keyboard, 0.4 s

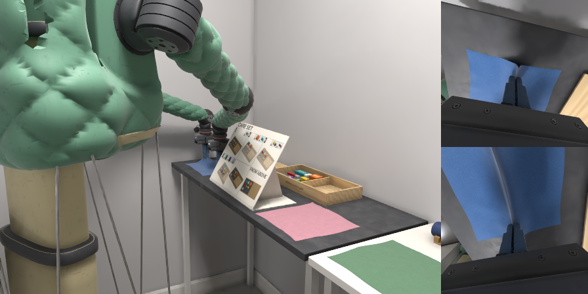R -6 497 1879, 0 100 0, 91 0 41, 2. L -82 498 2046, -1 100 0, 91 1 41, 2. Base. Camera 537, 0 21 98, 100 1 0

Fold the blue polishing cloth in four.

R> r2 z2 L> r1 x1
